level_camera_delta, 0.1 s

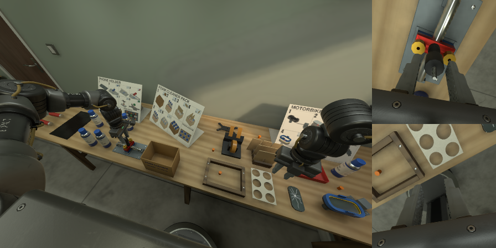R 371 485 207, 0 100 0, 83 0 -56, 31. L -374 615 476, -1 100 0, -15 0 -99, 36. Base. Camera 726, 0 71 70, 100 0 0

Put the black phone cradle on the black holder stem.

R500500500 L500458503500500500500 B500500500
